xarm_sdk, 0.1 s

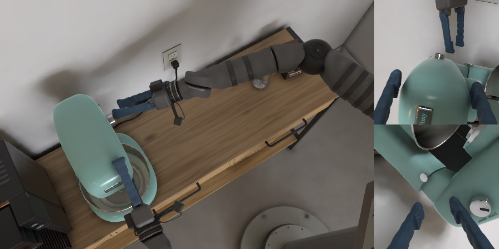R 863 -78 318, 80 52 -30, -27 76 59, 48. L 756 100 369, 75 -67 3, 2 -2 -100, 124. Camera 513 258 1255, 14 -36 -92, -93 -38 1
right.set_servo_cartesian([863.2, -78.3, 318.0, 116.8, 48.3, 143.3])
right.set_gripper_position(329)
left.set_servo_cartesian([756.4, 99.6, 368.8, -88.4, 0.0, -131.8])
left.set_gripper_position(850)

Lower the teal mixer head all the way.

right.set_servo_cartesian([855.6, -77.5, 332.3, 109.7, 51.3, 142.7])
left.set_servo_cartesian([752.3, 102.0, 364.9, -86.0, 0.5, -132.6])
